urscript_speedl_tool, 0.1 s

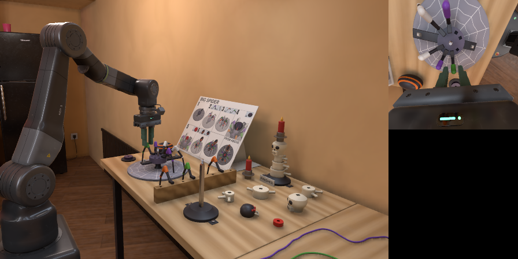R -189 322 1178, -1 100 0, -63 -1 -77, 24. Base. Camera 427, 0 22 98, 100 -2 0

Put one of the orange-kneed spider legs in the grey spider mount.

speedl(in_tool([0.169, -0.032, -0.099, 0.00, 0.00, 0.17]), a=5)
rq_move(200)
set_base([0.000, 0.000, 0.00])
